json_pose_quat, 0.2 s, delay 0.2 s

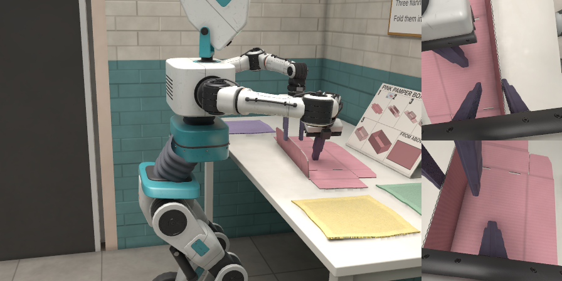R 480 -79 19, 6 43 -90, 99 -12 1, 0. L 416 -8 78, 0 0 -100, -99 13 0, 50. Base. Camera -284 -1582 536, 22 94 -27, 97 -23 1
{"right": {"position": [0.480, -0.079, 0.019], "rotation": [0.142, -0.729, -0.648, -0.169], "gripper": 0.000}, "left": {"position": [0.416, -0.008, 0.078], "rotation": [0.001, 0.660, -0.751, -0.001], "gripper": 0.050}, "base": [0.000, 0.000, 0.000]}

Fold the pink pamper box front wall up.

{"right": {"position": [0.477, -0.079, 0.012], "rotation": [0.145, -0.730, -0.648, -0.161]}, "left": {"position": [0.398, -0.005, 0.075]}}
